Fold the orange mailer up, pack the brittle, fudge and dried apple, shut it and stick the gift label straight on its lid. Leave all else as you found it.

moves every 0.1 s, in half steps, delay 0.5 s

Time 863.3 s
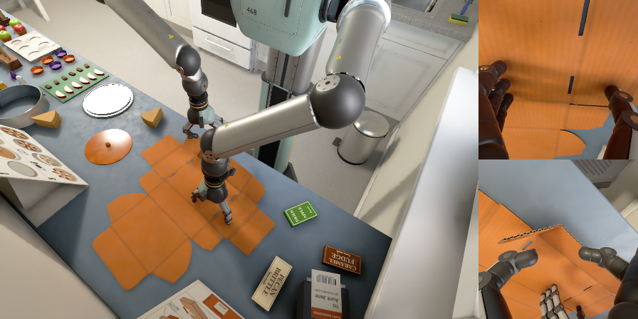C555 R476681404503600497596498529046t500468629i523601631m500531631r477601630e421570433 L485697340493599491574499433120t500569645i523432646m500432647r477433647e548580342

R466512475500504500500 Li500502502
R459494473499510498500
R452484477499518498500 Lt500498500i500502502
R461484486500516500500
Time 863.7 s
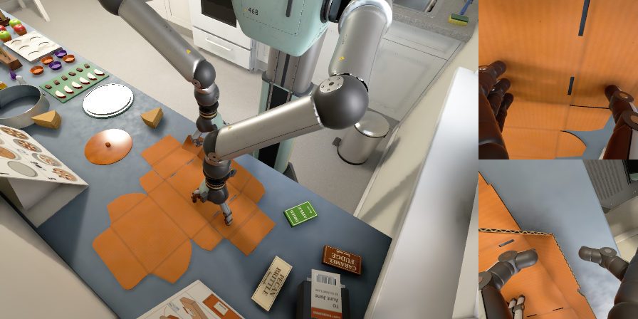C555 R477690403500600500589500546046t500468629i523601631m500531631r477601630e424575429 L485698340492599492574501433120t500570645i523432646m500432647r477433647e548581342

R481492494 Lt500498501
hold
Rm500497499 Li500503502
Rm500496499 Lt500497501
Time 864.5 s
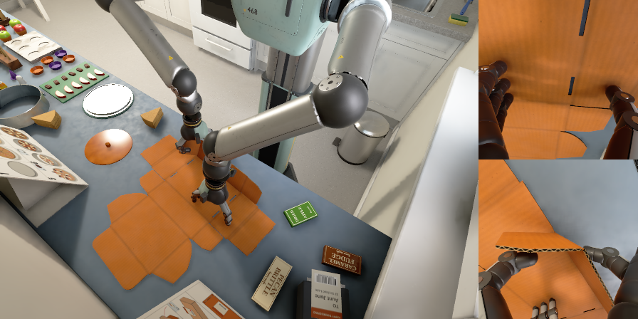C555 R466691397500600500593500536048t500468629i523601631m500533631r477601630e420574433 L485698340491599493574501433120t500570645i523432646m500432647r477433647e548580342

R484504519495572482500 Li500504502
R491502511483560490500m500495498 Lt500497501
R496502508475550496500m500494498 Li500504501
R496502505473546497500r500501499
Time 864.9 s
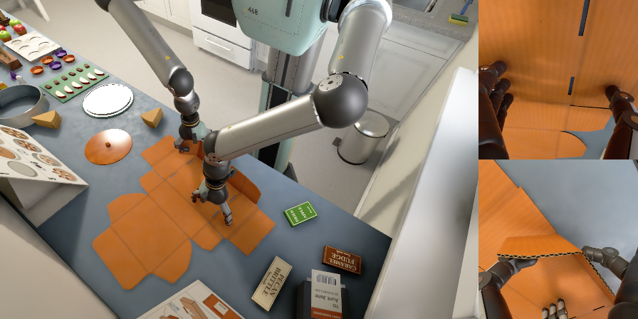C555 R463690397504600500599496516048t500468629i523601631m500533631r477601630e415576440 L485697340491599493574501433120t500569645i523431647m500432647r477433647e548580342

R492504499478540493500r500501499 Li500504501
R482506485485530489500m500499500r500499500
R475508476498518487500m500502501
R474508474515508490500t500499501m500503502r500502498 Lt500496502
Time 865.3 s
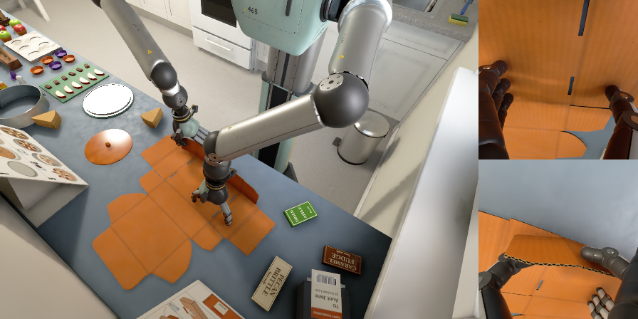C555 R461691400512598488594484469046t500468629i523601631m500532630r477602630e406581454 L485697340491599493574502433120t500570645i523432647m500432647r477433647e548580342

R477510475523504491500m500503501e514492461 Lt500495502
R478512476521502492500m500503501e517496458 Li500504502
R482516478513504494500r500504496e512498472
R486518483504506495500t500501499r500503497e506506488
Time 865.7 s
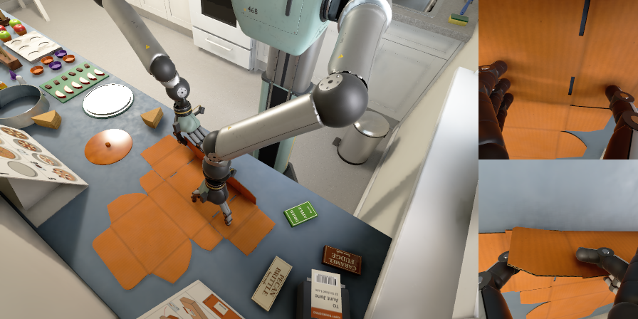C555 R459692399512595472583475450042t500467629i523601631m500528629r477601630e403585463 L485697340491599492574501433120t500570645i523432646m500432647r477433647e548580342

R489514488500506497500m500502502e503512498
Re502506499 Lt500494501
R498496497497498502500 Li500505502
R506480505489490505500m500502504
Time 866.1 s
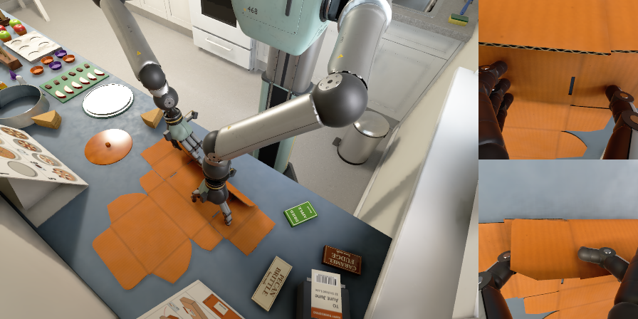C555 R455694394518597485580477445046t500466630i523601631m500530630r477601631e406584456 L485697340491599492574501433120t500570645i523432646m500432647r477433647e548580342

R516464513487478506500 Lt500494502
R523454523493464510500
R521444519501462512500 Li500506503
R516436513507466507500
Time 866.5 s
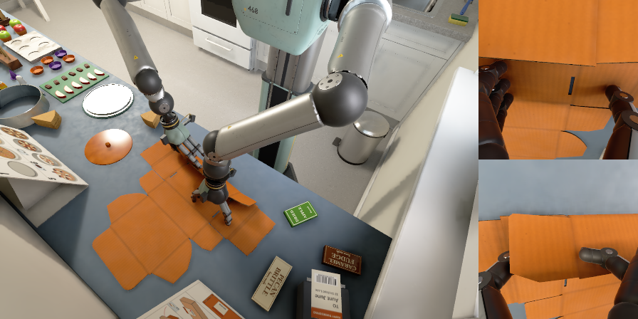C555 R454695394520597485579475444046t500467629i523601631m500531629r477601631e405584457 L485697340491599492574501433120t500570645i523432646m500432647r477433647e548580342

R489444491508484501500m500499499 Lt500493502
R449458462506506498500m500498499e499462496
R420474446504522495500m500498498
R411486443504524495500 Li500507503
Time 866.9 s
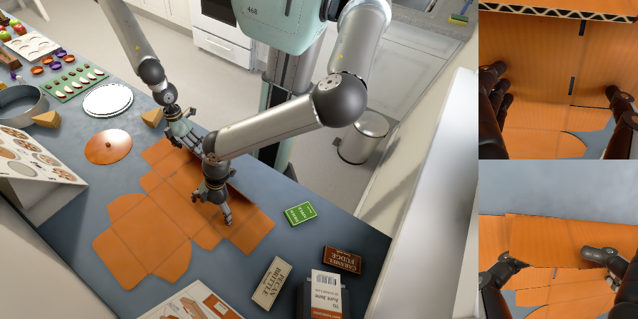C555 R457687397517597482590477463048t500467629i523601631m500533632r477601631e404578459 L485698340491599492574501433120t500570645i523432646m500432647r477433647e548580342

R409500444502524496500
R411510443499524496500
R415526445499524496500 Lt500493502i500507503
R421542448502524496500e519528465
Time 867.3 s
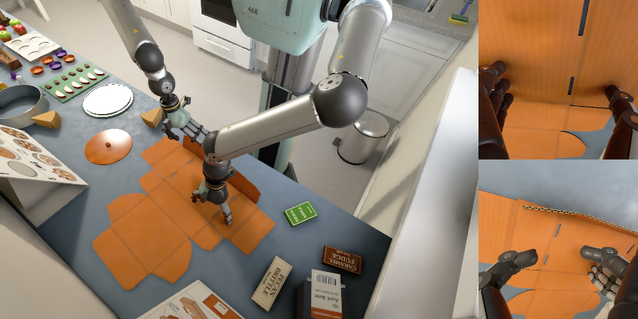C555 R451676393517598487592479467047t500468629i523601631m500532632r477601631e404571458 L485697340491599492574501433120t500569645i523432646m500432647r477433647e548580342

R441564454502524496500e526538460 Li500508503
R463584462500524497500
R484570477499518498500
R496532491
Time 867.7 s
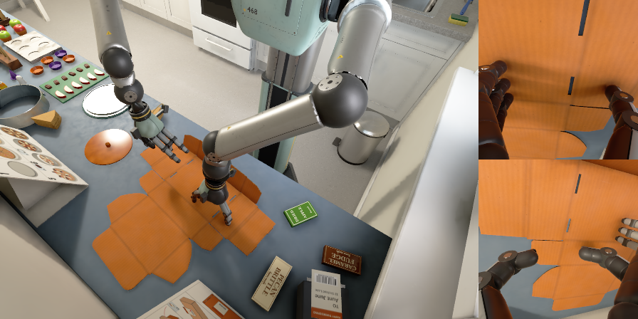C555 R432677381519597485583476450046t500468629i523601631m500531630r477601631e405574456 L485697340491599492574501433120t500569645i523432646m500432647r477433647e548580342

R499506498498502501500
Li500508503
Lt500492502
hold
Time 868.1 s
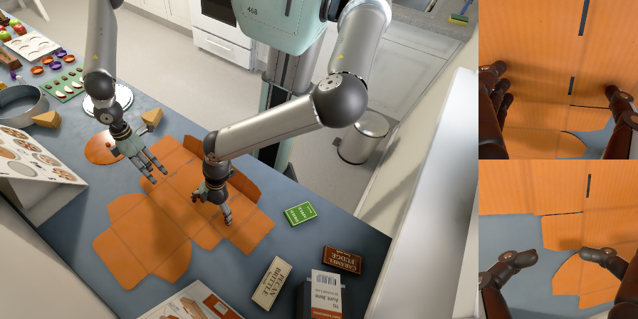C555 R421692372519597483572474436046t500468629i523601631m500531630r477601631e410584448 L485697340491599493574501433120t500570645i523432646m500432647r477433647e548580342

Li500509503
R499500498
hold
hold
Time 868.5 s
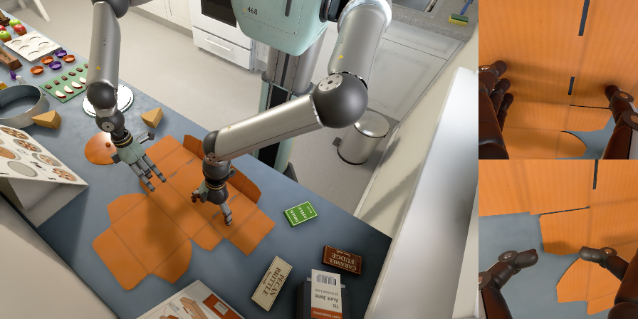C555 R420694371519597482571474435046t500468629i523601631m500531630r477601631e410584448 L485697340491599492574501433120t500569645i523432646m500432647r477433647e548580342

R500504500503500500500
R499520496509500509500
R498536494513500515500 Li500509503
R501538494511500512500 Li500509503
R502526496 Lt500491502
R507512495
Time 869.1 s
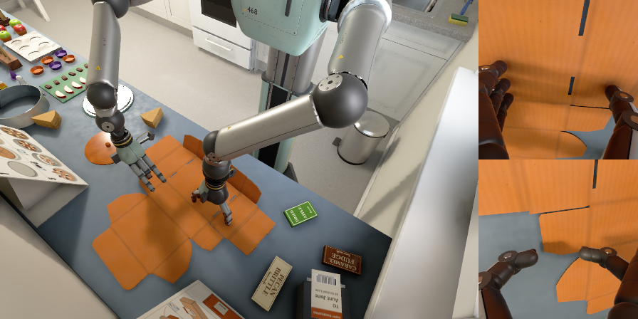C555 R420694371519597482571474435046t500468629i523601631m500531630r477601631e411584447 L485697340491599492574501433120t500570645i523432646m500432647r477433647e548580342

R511504492 Li500510503
R515502487
R516500484
R512500489t500500501
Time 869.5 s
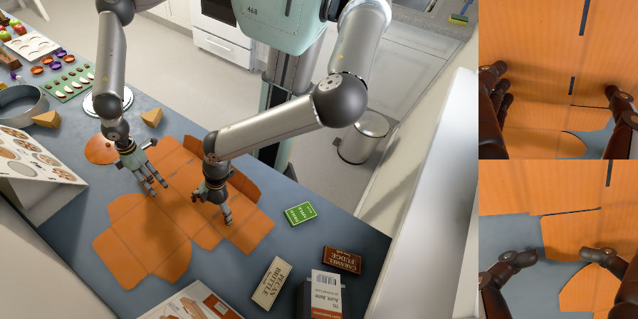C555 R420700370512599490573484433046t500468629i523601631m500531630r477601631e416588440 L485697340491599492574501433120t500569645i523432646m500432647r477433647e548580342

Lt500492503
Rt500504500
Rt500505500
Rt500506500
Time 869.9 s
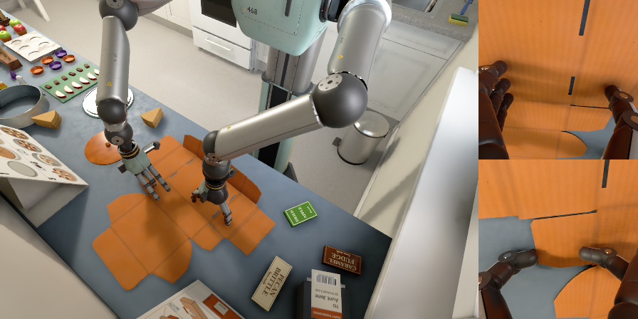C555 R422701368511599490573485433047t500466629i523601631m500531630r477601631e418588438 L484697340491599492574501433119t500569645i523432646m500432647r477433647e548580342

R505498494498500497500t500507499
R505494494495500496500t500508499 Lt500492502
R507488495491498491500
R505482497488498486500t500509498
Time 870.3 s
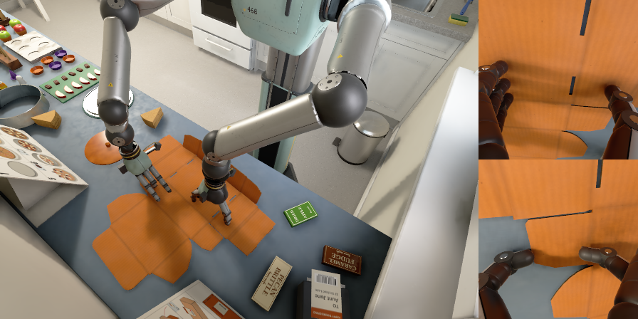C555 R423701368511599490573485433050t500463629i523601631m500531630r477601631e419588437 L484697340491599492574501433119t500569645i523433646m500432647r477433647e548580342

R507478495485500482500t500509498
R507476495481500477500t500510497
R508474494478498476500 Lt500492501
R510472493479498478500t500510497 Li500508504
R513470491479500478500e479502539
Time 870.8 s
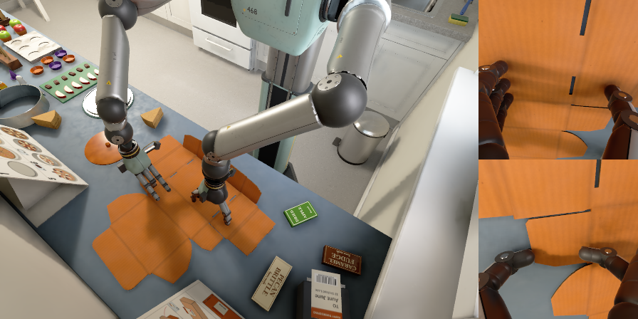C555 R423699368515598486572480434049t500464630i523601631m500531630r477601631e415588442 L484697340492599492574501433119t500569645i523433646m500432647r477433647e548580342

R513474491483500480500t500509499
R500502503501498502500 Li500508503
R484532516522498524500t500505501
R483544514531500534500t500502501 Lt500494502
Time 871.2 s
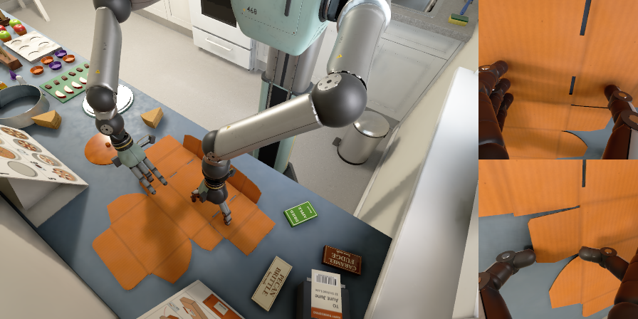C555 R422694368528592474568461437047t500466629i523601631m500531630r477601631e408588453 L484697340491599492574501433119t500569645i523433646m500432647r477433647e548580342

R492544506531500534500t500496501 Li500508502
R499534498523500525500t500494501
R502522496509500513500t500494501 Lt500495501
R507512493
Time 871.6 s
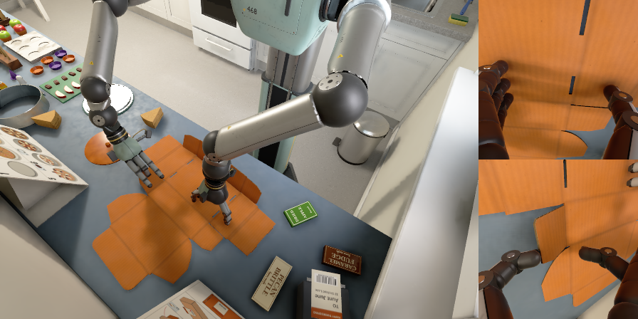C555 R422692369532590471567457439040t500473628i523601631m500531630r477601631e408587452 L484697340491599493574502433118t500568645i523433647m500432647r477433647e548580342

R515504487
R520502483t500498500 Lt500496502
R520502483 Lt500496502
R512502489
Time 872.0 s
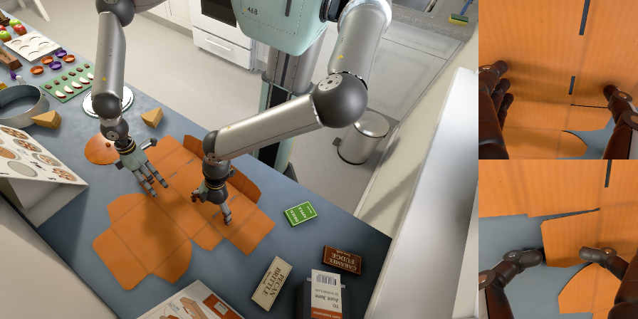C555 R420701370512599489573483433043t500471629i523601631m500531630r477601631e416588440 L484697340491599492574501433118t500568645i523432647m500432647r477433647e548580342

Rt500499501
Lt500496501
hold
R502500499
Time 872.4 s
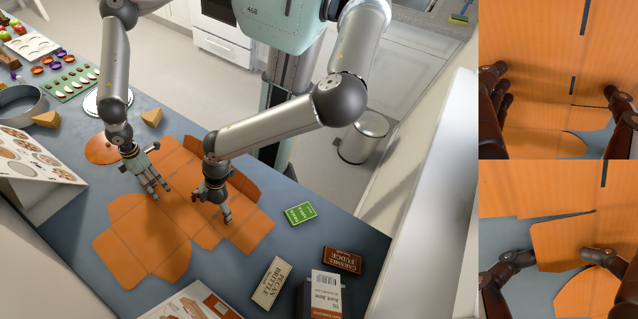C555 R423701367511599489573484433046t500468628i523601631m500531630r477601631e418589438 L484697340491599492574501433119t500568645i523433647m500432647r477433647e548580342

R507490495493500490500 Li500507503
R510476490485500482500t500500501 Lt500497501
R507464493477500475500t500500501e459492553
R508458494474500470500e458494562
R509458491474500470500t500501500
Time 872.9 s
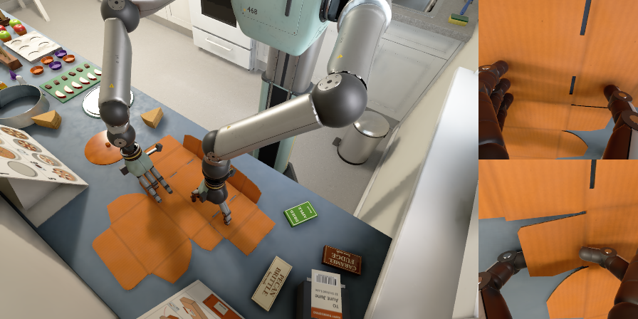C555 R424701366511599489573484433046t500467629i523601631m500531630r477601631e419589437 L484697340491599492574501433119t500568645i523433647m500432647r477433647e548580342

R510462490476500473500 Li500506502
R515464487479500478500t500502499
R520474483486500483500 Lt500498501
R528486480495500493500
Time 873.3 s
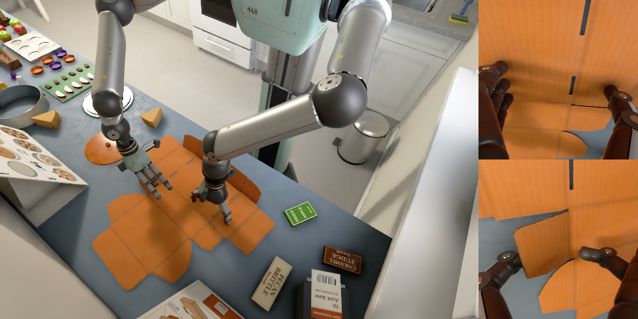C555 R427694364528593474568462437047t500466630i523601631m500531630r477601631e411588448 L484697340491599493574501433119t500568645i523433647m500432647r477433647e548580342

R533496477505500504500t500502499
R539506472512500514500 Li500505502
R544514469517500520500 Lt500497500i500504502
R546518468515500518500
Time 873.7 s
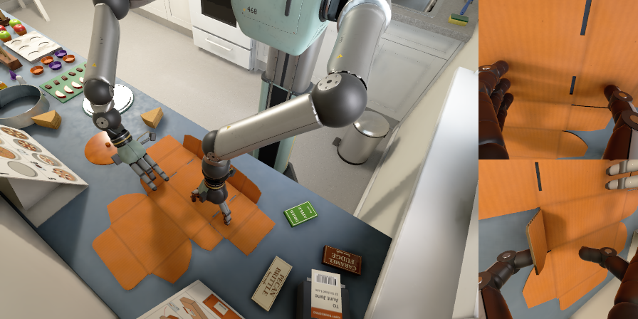C555 R430686361542582461560443445047t500466630i523601631m500531630r477601631e407590456 L484697340491599492574501433119t500569645i523434647m500432647r477433647e548580342

R542520470512500514500
R532522475507500507500
R523524481t500501501 Lt500498501
R512516489
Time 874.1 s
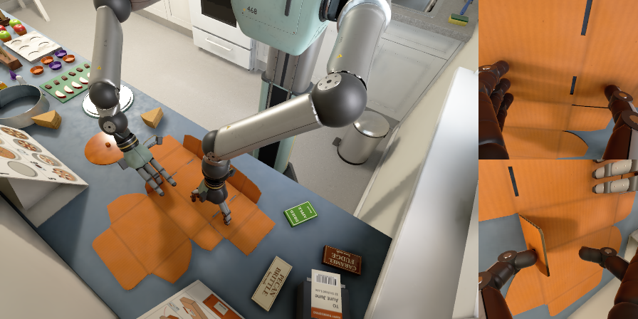C555 R438687356535587467564452441046t500467629i523601631m500531630r477601631e412589447 L484697340491599493574501433119t500569645i523434647m500432647r477433647e548580342

R497504500500500503500 Li500504503
R472482520505500507500t500500501e489474508
R450468540511500512500e480456509
R436492555521500522500t500499501 Lt500499501
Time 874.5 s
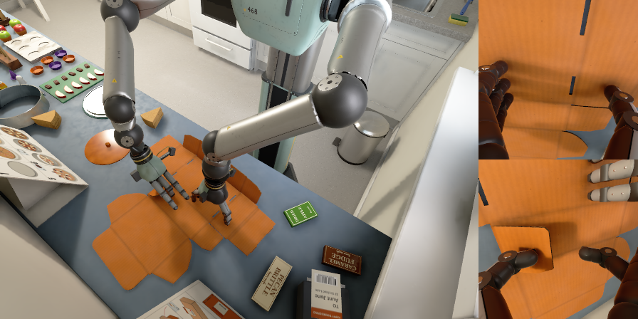C555 R445692350530591473567459438046t500468629i523601631m500531630r477601631e420590437 L484697340491599492574501433119t500568645i523433646m500432647r477433647e548580342

R438526561528500529500t500499500
R463526538521500522500t500499499
R484510512t500500499 Lt500500501i500504501
Rt500500499
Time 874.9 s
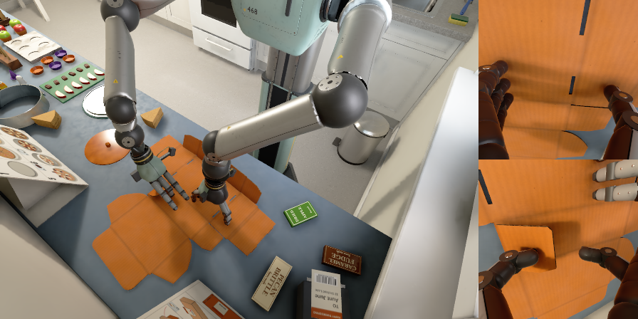C555 R440689354525594476569465437045t500468630i523601631m500531630r477601631e417586438 L484697340491599493574502432118t500568645i523433647m500432647r477433647e548580342

Li500503501
hold
hold
Rm500498500r500502498 Lt500500499
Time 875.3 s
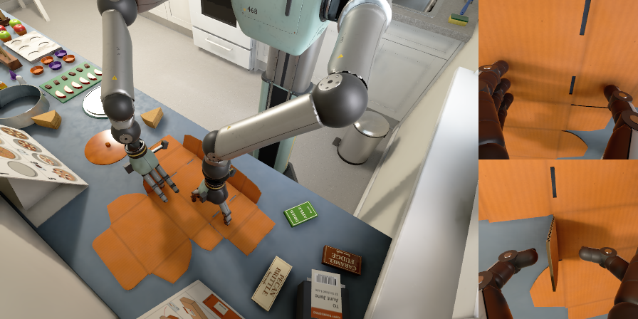C555 R431693363511599489573484433046t500467630i523601631m500531630r477601631e419584435 L484697340491599493574502432119t500568645i523433647m500432647r477433647e548580342

R500500500t500503500m500495500 Li500502501
hold
Rt500504500m500495500r500502498
Rt500506500m500495500 Li500502502
Rm500495500
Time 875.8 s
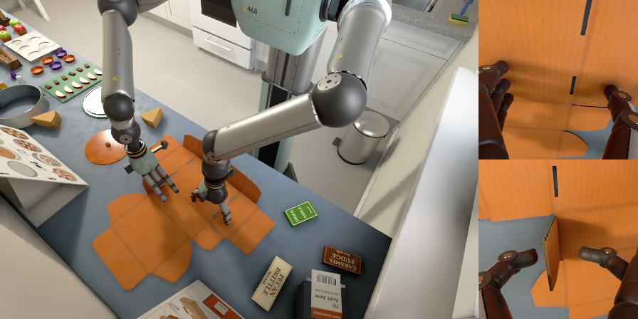C555 R431693363511599489573484433046t500467629i523601631m500531630r477601631e420584435 L484697340491599492574501433119t500569646i523434647m500432647r477433647e548580342

Rm500495500
R500500500t500503499m500495500 Li500502502
Rt500503499m500495500
Rt500504499m500495500 Lt500501501
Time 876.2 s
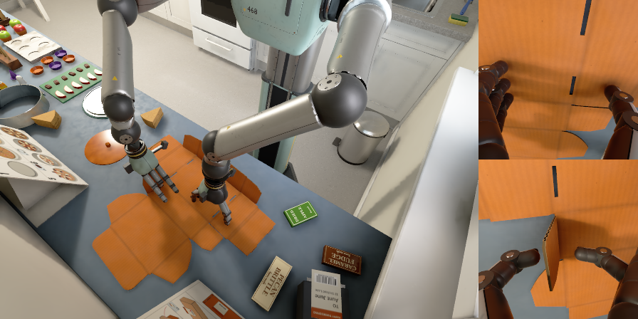C555 R431693363511599489573484433036t500471629i523601631m500525630r477600631e419584435 L484697340491599492574501433119t500569645i523433646m500432647r477433647e548580342

Rt500504500m500495500
Rt500504500m500495500 Li500501501
Rt500504500m500495500 Lt500501500
Rt500504500m500495500
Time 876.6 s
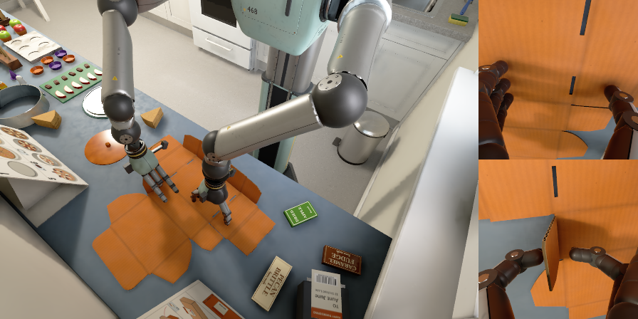C555 R431693363511599489573484433026t500475629i523601631m500519630r477600632e419584435 L484697340491599493574502432119t500568645i523433647m500432647r477433647e548580342

Rt500504500m500495500
Rt500505500m500495500 Li500500501
Rt500505500m500495500 Lt500502499
Rt500505499m500496500
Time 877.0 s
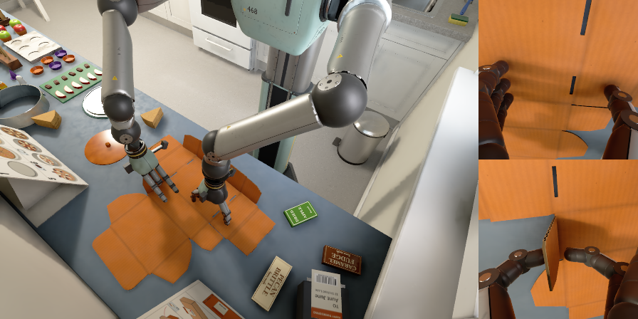C555 R431693363511599489573484433016t500479629i523601631m500513630r477600632e419584435 L484697340491599492574501433119t500569646i523434647m500432647r477433647e548580342

Rt500505499m500497500
Rt500505499 Li500500501
Rt500502499i500501499m500496498r500502498
Rt500505496i500499501m500489493r500499500
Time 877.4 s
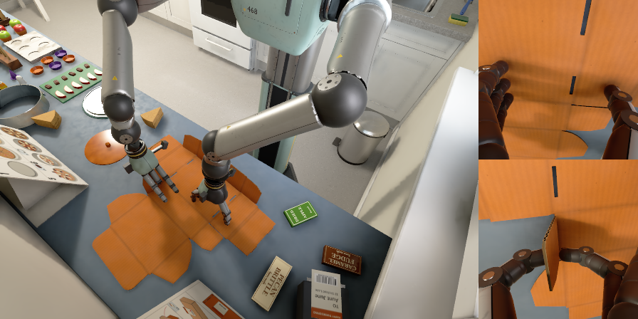C555 R431693363511599489573484433005t500484629i523601631m500507630r477600632e419584435 L484697340491599492574501432119t500569645i523433647m500432647r477433647e548580342

Rt500509493i500495504m500483487r500497503
Rt500511492i500493506m500482486r500495504
Rt500512493i500493505m500481487r500495504 Li500499501
Ri500494505r500495504
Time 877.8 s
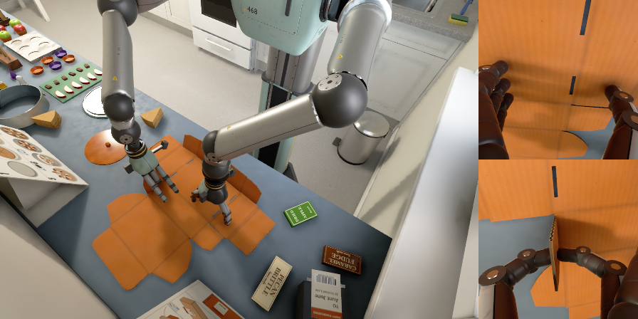C555 R431693363511599489573484433000t500488629i523601631m500505631r477600632e419584435 L484697340491599493574502432120t500569645i523433647m500432647r477433647e548580342

Ri500493504r500496503
Rt500511493i500493504m500481486r500497502
hold
R500500503i500493504r500498501
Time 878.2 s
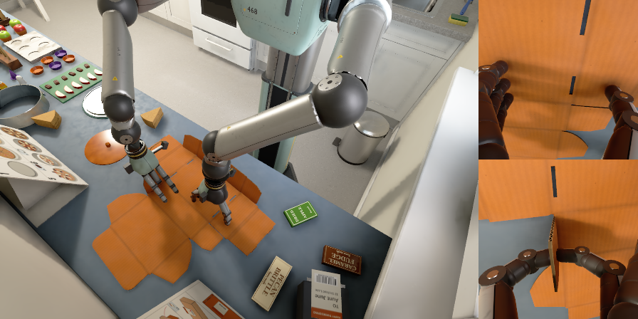C555 R432693363512599489573484433000t500488628i523594636m500504630r477594636e420584435 L484697340491599493574502432120t500569645i523433647m500432647r477433647e548580342

R509492513499498506500
R519486523497496510500i500494503r500497502
R526486530495496511500r500496502 Lt500501500
R529488534496496512500
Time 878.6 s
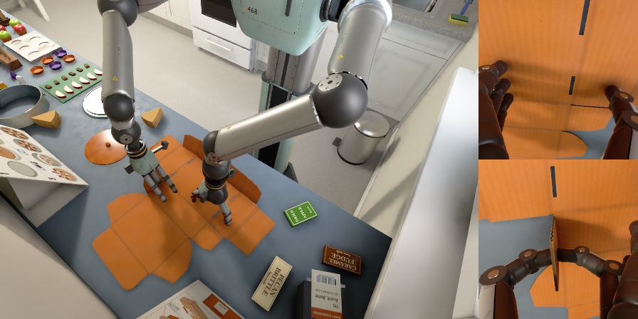C555 R432693363512599489573484433000t500489629i523586641m500504630r477590640e419584435 L484697340491599493574502432120t500569645i523432647m500432647r477433647e548580342

R532492531498500514500i500498501m500481485 Li500502501
R535498529496502515500r500497501
R537506528497504517500r500496502e507498490 Li500506502
R535512529499506516500e513502484 Lt500499501
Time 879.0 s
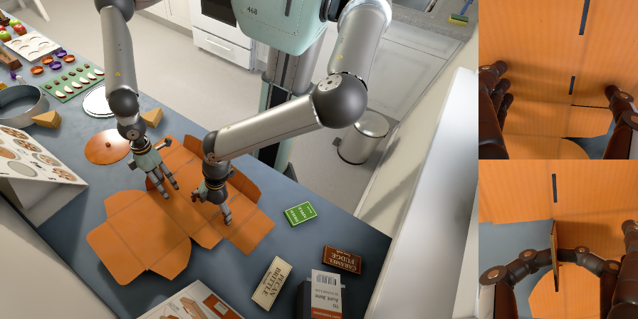C555 R434691366506599486575487435000t500489629i523580644m500504631r477587641e416582439 L484698340491599493573501432120t500570645i523431646m500432647r477433647e548580342

R527512520r500496502 Li500507503
R514512512501500502500 Li500508503
Lt500498501i500509503
Li500510503
